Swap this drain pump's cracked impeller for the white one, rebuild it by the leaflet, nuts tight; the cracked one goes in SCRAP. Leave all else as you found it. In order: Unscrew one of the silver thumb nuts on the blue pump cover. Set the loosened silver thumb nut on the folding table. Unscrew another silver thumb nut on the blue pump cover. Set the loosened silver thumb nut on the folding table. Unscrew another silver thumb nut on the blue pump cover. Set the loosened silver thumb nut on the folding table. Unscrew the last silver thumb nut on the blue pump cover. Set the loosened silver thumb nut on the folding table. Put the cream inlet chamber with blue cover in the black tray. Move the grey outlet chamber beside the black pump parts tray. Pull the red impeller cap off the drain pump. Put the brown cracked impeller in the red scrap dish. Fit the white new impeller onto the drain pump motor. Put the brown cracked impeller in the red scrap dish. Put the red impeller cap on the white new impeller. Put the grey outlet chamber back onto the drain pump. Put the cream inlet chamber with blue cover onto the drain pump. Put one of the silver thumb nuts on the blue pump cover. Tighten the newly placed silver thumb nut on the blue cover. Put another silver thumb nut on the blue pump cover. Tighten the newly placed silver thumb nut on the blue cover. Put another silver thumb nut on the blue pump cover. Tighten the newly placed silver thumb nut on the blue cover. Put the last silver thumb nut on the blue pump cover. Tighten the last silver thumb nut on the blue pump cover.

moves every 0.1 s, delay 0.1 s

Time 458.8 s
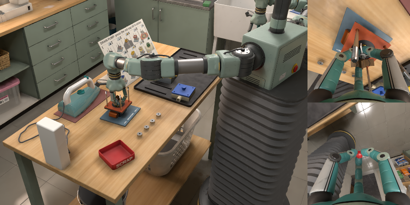C535 R655705719500600500600500508009t500488647i513507646m489506646e724658709 L457741603501600500444500583007t500518646i502498646m488493646e502664552

Lt500502500i502499500m498499500
Lt500503500i503498500m497498500
Lt500504500i504497500m497498500
Lt500505500i512493500m496498500
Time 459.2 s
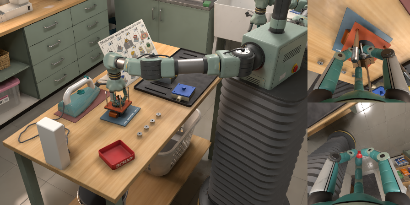C535 R655705719500600500600500508009t500488647i513507646m489506646e724658709 L457741603501600500444500583013t500520646i505497646m486491646e502664552

Lt500502500i513493500
Lt500499500
hold
Rt501506497
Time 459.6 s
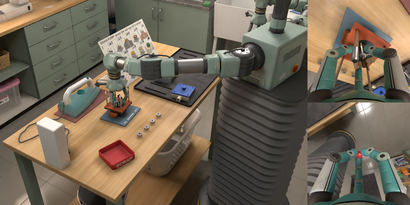C535 R655705719500600500600500508009t500488647i513507646m489506646e724658709 L457741603501600500444500583026t500523646i517490646m482489646e502664552

hold
L501495500
L501491500
L501482500
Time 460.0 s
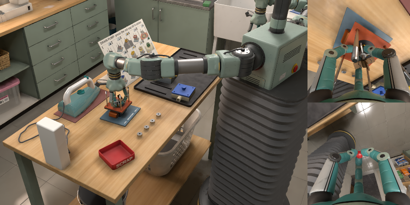C535 R655705719500600500600500508009t500488646i513507646m489506646e724658709 L457741603501600500444500583026t500522646i518489646m482489646e502664552

L501474499
L501467499
L502464499
L501463499
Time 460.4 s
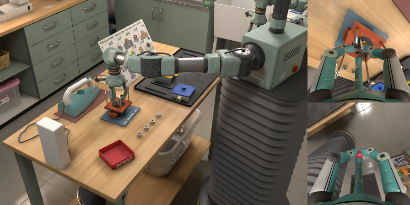C535 R655705719500600500600500508009t500488646i513507646m489506646e724658709 L457734603501600500444500583026t500522646i518489646m482489646e502661551

L501463499
L501464499
L501465499
L501471499
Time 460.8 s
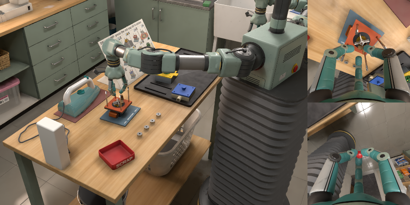C535 R655705719500600500600500508009t500488646i513507646m489506646e724658709 L457723603500600500444500583026t500522646i518489646m482489646e503655550

L501478499
L501487499
hold
L501496499
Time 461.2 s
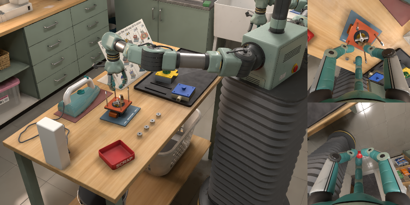C535 R655705719500600500600500508009t500488646i513507646m489506646e724658709 L457717603501600500444500583026t500522646i518489646m482489646e503652550

hold
hold
hold
L503499500500503500500
L504499501500506500500
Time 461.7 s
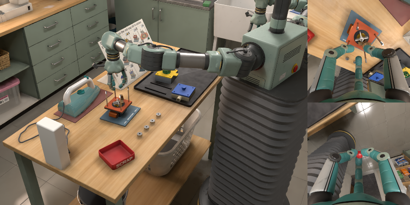C535 R655705719500600500600500508009t500488646i513507646m489506646e724658709 L457716603501600500444500583026t500522646i518489646m482489646e503651550

L507499503500512500500
L510499505500518500500
L512498506500522501500
L514499507500524501500
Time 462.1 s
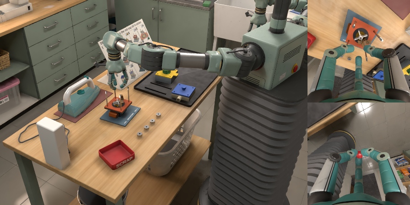C535 R655705719500600500600500508009t500488646i513507646m489506646e724658709 L459716604501600500455500589026t500522646i518489646m482489646e503651549

L513500506500523501500
L511503505500520500500
L508509503500514500500
L505517502
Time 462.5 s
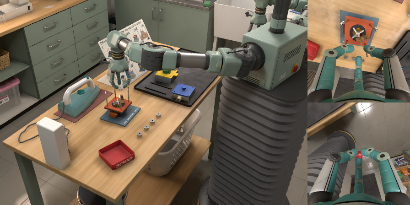C535 R655705719500600500600500508009t500488646i513507646m489506646e724658709 L462717606500600500477500597026t500522646i518489646m482489646e503651549

L503524501
L501529500
L501532499
Rt501505498i489495494m507498497 L501531499
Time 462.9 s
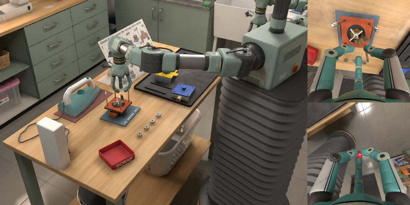C535 R655705719500600500600500508009t500488646i513507646m489506646e724658709 L463724607500600499482501598026t500522646i518489646m482489646e503654549

L501526499
L501519499
L501511499
hold
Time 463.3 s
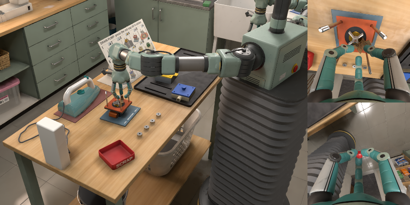C535 R655705719500600500600500508009t500488647i512507646m489506647e724658709 L463732607500600499482501598026t500522646i518489646m482489646e503658550

hold
Lt500497500i497502500m503502500
Lt500496500
Li496502500m503502500
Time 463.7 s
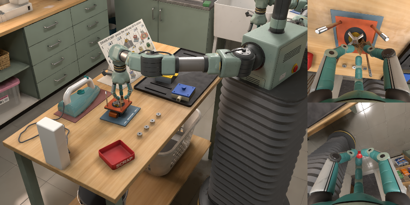C535 R655705719500600500600500508009t500488647i512507646m489506647e724658709 L463733607500600500482500598024t500520646i517490646m483490646e503659550

Lt500496500i496502500m503502500
Lt500496500i496502500m503502500
Li496502500m504502500
Lt500496500i496502500m504502500
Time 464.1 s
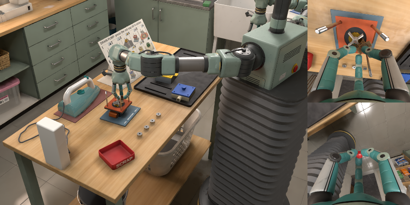C535 R655705719500600500600500508009t500488647i512507646m489506647e724658709 L463733607500600500482500598014t500515646i513493646m487492646e503659550

Lt500496500i496502500m504502500
Li496503500m504502500
Lt500496500i496503500m504502500
Lt500501500i500501500m500501500
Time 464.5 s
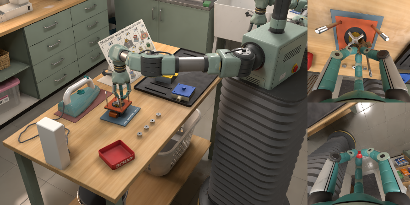C535 R655705719500600500600500508009t500488647i512507646m489506647e724658709 L463733607500600500482500598006t500512646i509495647m491494647e503659550

Lt500497498i496503497m504503497
Lt500494496i492505494m508505494
Lt500491496i490506494m510506494
Li492505495m508506495
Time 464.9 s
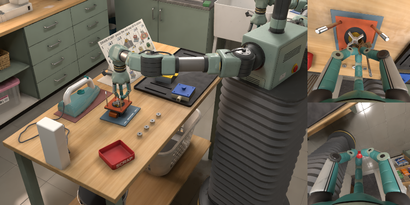C535 R655705719500600500600500508009t500488647i512507646m489506647e724658709 L463733607500600500482500598002t500511646i506496645m493495645e503659550

hold
hold
L501496499
L501492499
L501484499
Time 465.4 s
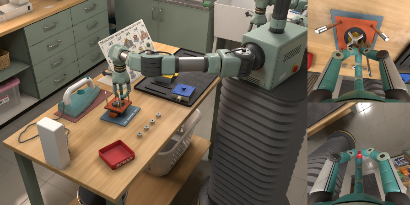C535 R655705719500600500600500508009t500488647i512507646m489506647e724658709 L463733607500600500482500598002t500511646i506496645m493495645e503659550

L501477499
L501471499
L501467499t500492496i494505496m506506496
L501465499
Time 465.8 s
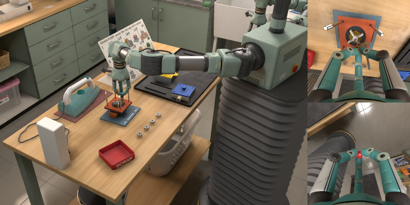C535 R655705719500600500600500508009t500488647i512507646m489506647e724658709 L463728607500600500482500598001t500511646i506496645m493496645e503656549

L501464499
L501464500
Rt501506497i490494495 L501464500
L501466500
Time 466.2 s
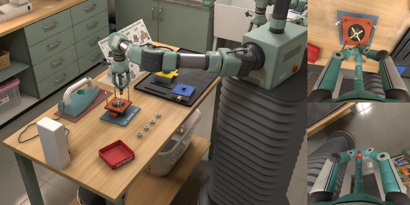C535 R655705719500600500600500508009t500488647i512507646m489506647e724658709 L463718606500600500482500598001t500511646i506496645m493496645e503651548

L501468499
L501474499
L501481499i495506497m506507496
L501489499
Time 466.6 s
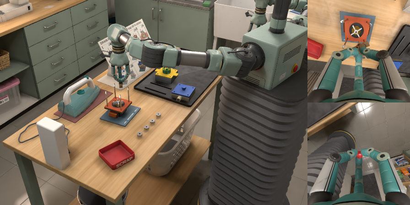C535 R655705719500600500600500508009t500489646i513507646m489506647e724658709 L463708607500600500482500598001t500511646i506496645m493496645e504647549

hold
hold
hold
L501494493
L501491485
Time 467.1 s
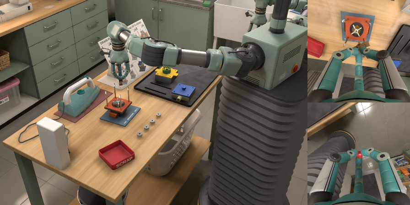C535 R655705719500600500600500508009t500489646i513507646m489506647e724658709 L463705607500600500482500598001t500511646i506497645m493496645e504645549

L501489470
L501490456
L501493440
L500496429
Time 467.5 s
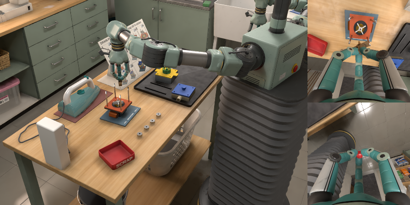C535 R655705719500600500600500508009t500489646i513507646m489506647e724658709 L463703600500600500482500598001t500511646i506497645m493496645e505645543

L500498422t500491495i496505496m505506496
L500500420
L501503419
L501507419
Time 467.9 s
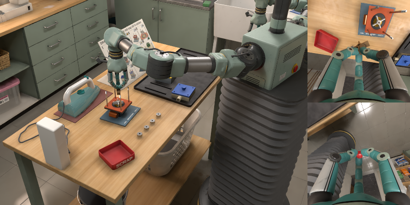C535 R655705719500600500600500508009t500489646i513507646m489506647e724658709 L462702578499600500482500598001t500511646i506497645m493496645e510648525

L502517419
L501527420
L501540420
L501549423
